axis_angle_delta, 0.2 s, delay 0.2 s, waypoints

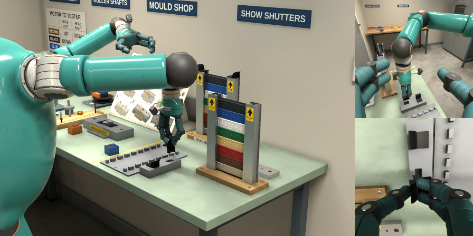R 434 -309 98, 2 0 -100, 16 99 0, 5, tips 0 -11 144, 12 11 146, -12 11 146. L 477 -133 375, -47 -86 -21, -87 49 -6, 70, tips 0 44 146, 12 -43 147, -12 -43 147. Base. Camera -780 -1282 652, 75 59 -29, 62 -79 0

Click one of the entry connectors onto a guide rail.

right position: -0.5 -3.4 8.7; rotation: -0.37 -0.93 0.00 7.6; gripper: 0.0; thumb: 0.0 2.1 -1.1; index: 0.0 -2.0 -1.0; middle: 0.0 -1.8 -0.9
left position: 0.0 0.0 0.0; rotation: 0.35 0.91 -0.21 0.9; gripper: 7.0; thumb: 0.0 0.1 0.0; index: 0.0 -0.1 0.0; middle: 0.0 -0.1 0.0
base: 0.0 0.0 0.0
